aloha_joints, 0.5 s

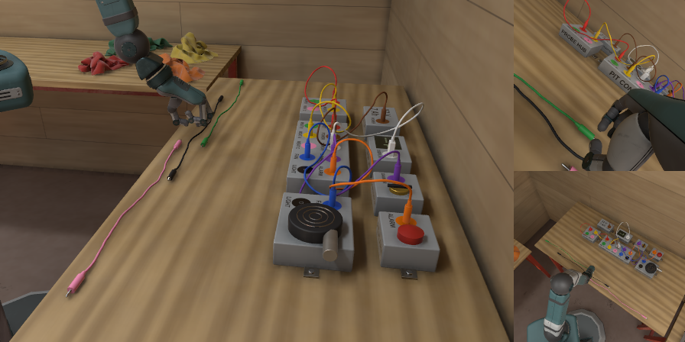R joints 35 32 133 -22 10, 445 -243 46, 7 8 -99, 73 -68 0, 7, tips 18 31 106, 18 63 107, 6 44 74. Torso joints 681. Base. Camera -84 -1176 481, 55 70 -46, 79 -61 0
[0.609, 0.550, 2.327, -0.386, 0.174, 0.07, 0.018, 0.031, 0.106, 0.018, 0.063, 0.107, 0.006, 0.044, 0.074, 0.681, 0.000, 0.000, 0.000]

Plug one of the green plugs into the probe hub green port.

[0.599, 0.615, 2.267, -0.390, 0.144, 0.07, 0.018, 0.031, 0.106, 0.018, 0.063, 0.108, 0.006, 0.044, 0.074, 0.681, 0.000, 0.000, 0.000]
